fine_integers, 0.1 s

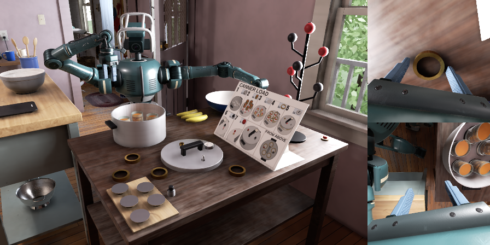R 265 -181 274, 0 -1 -100, 87 49 -1, 72. L 443 613 18, 0 0 -100, -41 -91 0, 84. Base. Camera 1794 -206 638, -89 25 -39, 27 96 0
26522,-18130,27450,-15859,-27114,120,7189,44332,61322,1809,-30695,6521,78,8431,0,0,0

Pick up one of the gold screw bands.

26499,-18131,27467,-15861,-27114,120,7189,44258,61385,1500,-30688,6505,69,8430,-9,21,0
